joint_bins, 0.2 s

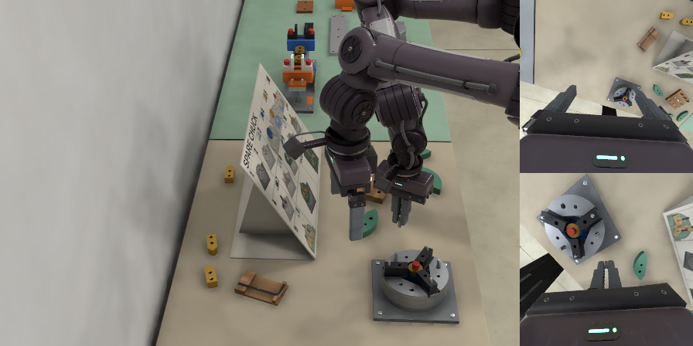R joints 83 40 -109 123 -73 -18 -58, 329 -134 133, 0 0 -100, 75 -67 0, 6. L joints 124 19 -116 92 -76 31 159, 506 80 368, 0 0 -100, 0 -100 0, 110. Torso joints 889. Base. Camera 757 979 1161, -10 -79 -61, -98 16 -5

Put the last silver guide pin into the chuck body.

140 90 122 115 133 141 152 1 128 128 128 128 128 128 128 255 128 128 128 128
